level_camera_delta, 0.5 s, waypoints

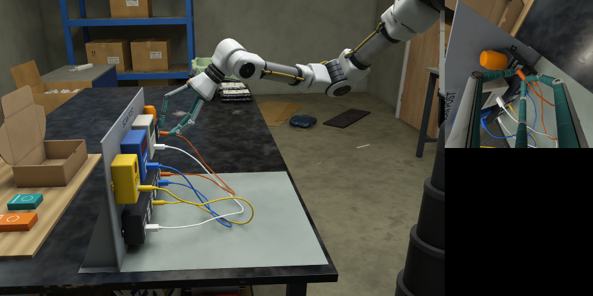R -176 356 1105, -69 72 -8, 72 69 8, 28, tips 0 -17 199, 3 23 198, -9 20 199. Camera 541, -1 36 93, 100 2 0

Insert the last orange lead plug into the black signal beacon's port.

R507506503500500502493t500499500i496468496m529485489
